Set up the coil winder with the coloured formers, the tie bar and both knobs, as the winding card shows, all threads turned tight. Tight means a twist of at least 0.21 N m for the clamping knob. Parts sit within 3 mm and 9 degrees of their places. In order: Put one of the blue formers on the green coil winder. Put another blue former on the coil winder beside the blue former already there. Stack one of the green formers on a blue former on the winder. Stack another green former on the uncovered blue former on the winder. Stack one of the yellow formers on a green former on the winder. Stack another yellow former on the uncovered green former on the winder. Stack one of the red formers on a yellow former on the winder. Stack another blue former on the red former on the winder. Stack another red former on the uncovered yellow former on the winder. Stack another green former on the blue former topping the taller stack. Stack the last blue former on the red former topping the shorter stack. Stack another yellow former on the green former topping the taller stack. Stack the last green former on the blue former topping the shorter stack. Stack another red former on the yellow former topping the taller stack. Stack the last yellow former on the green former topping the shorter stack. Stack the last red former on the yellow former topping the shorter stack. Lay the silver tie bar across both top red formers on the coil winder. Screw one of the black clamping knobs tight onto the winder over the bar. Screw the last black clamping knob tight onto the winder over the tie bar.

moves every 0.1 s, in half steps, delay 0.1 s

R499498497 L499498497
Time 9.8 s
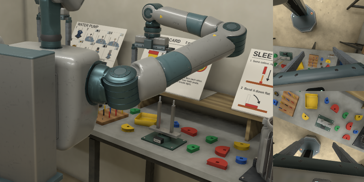C517 R519601625500600500591500459128e582548570 L415580657500600500409500541128e332527646

B501503498
B504510491
B508520482
B513531473
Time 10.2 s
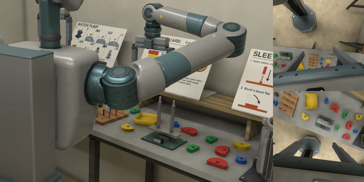C517 R519601624500600500591500458128e581548570 L416579658500600500410500543128e332527648

B517540465
B520548458
B523554452
B526559448
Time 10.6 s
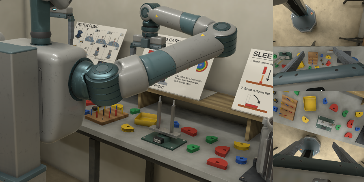C517 R516601629500600500586500448128e574548568 L417580674500600500415500552128e333527669

L499498497 B528563444
B528564442
B528564442
B528563444
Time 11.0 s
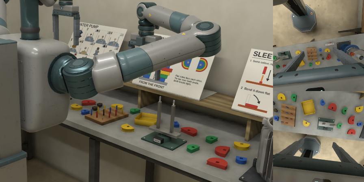C517 R513601636500600500576500435128e560548566 L422580696500600500424500565128e339527704

B526560447
B524554451
B520548457
B517540464
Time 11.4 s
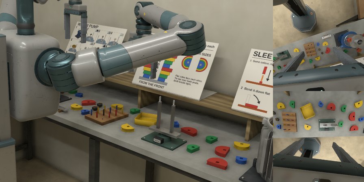C517 R511601643500600500566500425128e547548566 L430580716500600500435500576128e349527737

B513532472
B509522481
B504512490
hold
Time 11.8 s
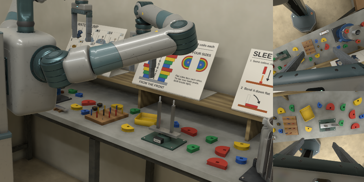C517 R510601647500600500560500420128e540548567 L436580725500600500440500580128e357527754

hold
hold
hold
hold
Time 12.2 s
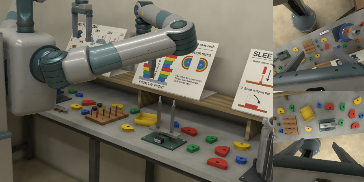C517 R510601645500600500560500420128e539548567 L436579724500600500440500580128e358527755

R484510514499500502500 L494506506500514500500
R470522526 L491510506500532500500
R449538548497500505500 L487520513500556500500
R433550567496500507460 L483530520500574500500
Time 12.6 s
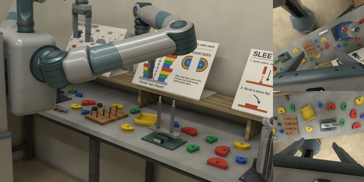C517 R508603648499600500560500420128e539548570 L435581725500600500448500585128e357528756

R419562582493498507460e491522617 L480538528500590500500e485550524
R408570591493498507460e483526630 L477542530500602500500e481554523
R402576597493498507461e476532638 L476544532501608498500e477554521
R399578599495500509500e470540639 L476544532500610500500e477556521
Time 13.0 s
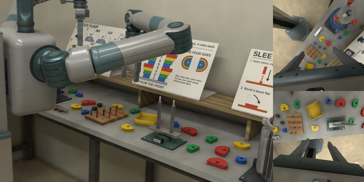C517 R496612661495600496560499420068e538551586 L432586729500600500493500600128e355535759

R399578599494500510500e463546639 L477544530500610500500e476556520
R397578601495500511500e455550637 L477544530500610500460e478554517
R400580601495498511500 L477544530500612500460e474552515
R399580602495498511500 L477544530501612498460
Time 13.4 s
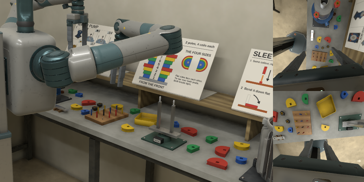C517 R481625677490599492560499420049e533557608 L429594735500600499549501587102e351544762

R400580601495498509500 L477544530501612498472
R397578601495500509500 L477544530501612498500
R399578599495500509500 L477544530500612500500
R400578601495500509500 L477544530502610501500e474540505
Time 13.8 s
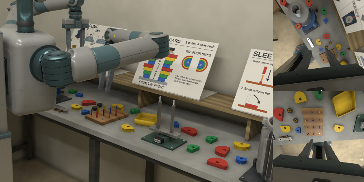C517 R465637693485598487561499421049e523566628 L425601740500600499590500544060e347552764

R401578599496500510500 L477544530502610501500e470536503
R405578596496500510500 L477544530501610498500
R413576587496500510500 L478542529501606498500
R424572578496500507500 L480538525500598500500
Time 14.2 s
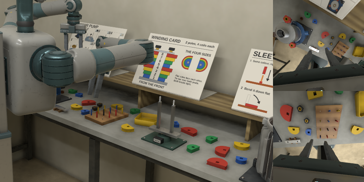C517 R450650709480597484561499421049e509576645 L422608745500600500599500487060e342558764

R440568559497498505500 L484532523500584500500
R459566540 L487526518500570500500
R476556523501500503500 L490518513501552498500
R488544512 L493512507501536498500
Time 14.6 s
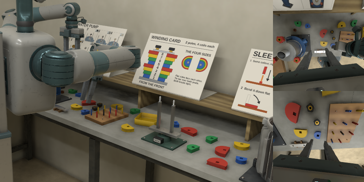C517 R441661718478596481562499422049e496585655 L419613749500600499584500445060e338563764

R495526504 L496506502500522500500
hold
L499500497502504501500
L499498497
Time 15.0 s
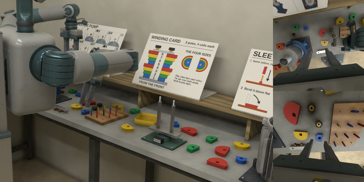C517 R440665719477596482562500421049e494589656 L418615750500600499576500435060e337565764

hold
hold
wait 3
R500496493 L500496493
L500494493
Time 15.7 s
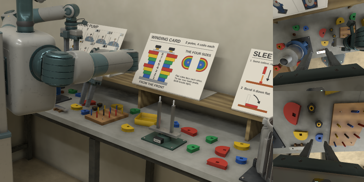C517 R440665719477596482562500421049e494589656 L418615750500600500576500435060e337565764

hold
hold
hold
R498522499
R497546501
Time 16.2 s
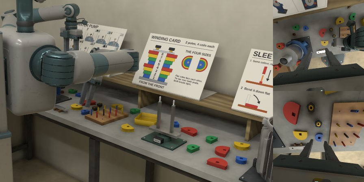C517 R440665719477596482562500421049e494589656 L418614750500600500576500435060e337564764

R497560501
R498556499
R500536500
R499520497501500498460
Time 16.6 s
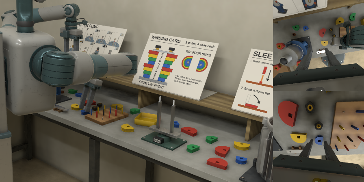C517 R439673719477595482562500421049e493594656 L418614750500600500576500435060e337564764

R501506498501500498460
R499500497500500500460
R499500497500500500490
R499500497500500500490
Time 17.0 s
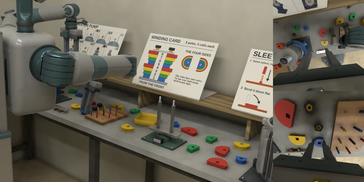C517 R439675719477596482562500421034e492595656 L418614750500600500576500435060e337564764

R499500497500500500490
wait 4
R499476497
R500450496 L500498496
R507414493500504500500
R517388484500512500500e536428484 L504498493
R537380467500530500500 L520504487501500498500e517492503
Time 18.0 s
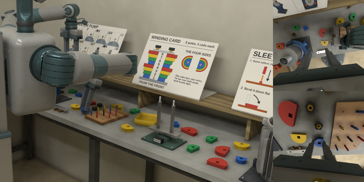C517 R440670719477596482561500421034e493592656 L418615750500600500576500435060e337564764

R560384448500548500500 L544512478
R585402430500566500500 L577522463502500497500
R602424419499578502500 L606534450505500496500
R609438412499584502500 L628542441506500494500
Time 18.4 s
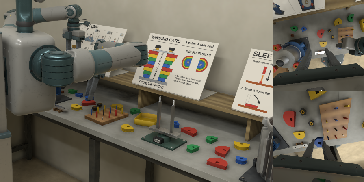C517 R447652714475596488544500410034e506579648 L424616747501600501576500435060e342563765

R611444411499586502500 L642546435507500493500e649486510
R610446410499586502500 L648550432507500493500e660488503
R611446409499588502500 L649550430507500493500e666494494
R611448409499588502500 L652550429507500493500e668504486
